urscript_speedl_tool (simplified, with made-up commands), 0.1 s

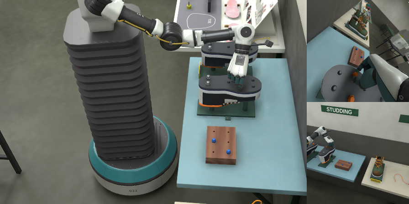R 270 1156 1240, 0 100 0, -33 0 -94, 4, tips 15 32 124, 16 58 126, 7 45 63, -11 42 56, -22 42 51. Base. Camera 1338, -6 70 71, 100 8 0

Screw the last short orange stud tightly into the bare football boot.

speedl(in_tool([0.000, 0.000, 0.000, 0.00, 0.00, -0.27]), a=5)
rq_move(255)
set_thumb([-0.010, -0.080, 0.020])
set_index([-0.020, 0.090, 0.030])
set_middle([0.000, 0.000, 0.000])
set_ring([0.000, 0.000, 0.000])
set_little([0.000, 0.000, 0.000])
set_base([0.000, 0.000, 0.00])
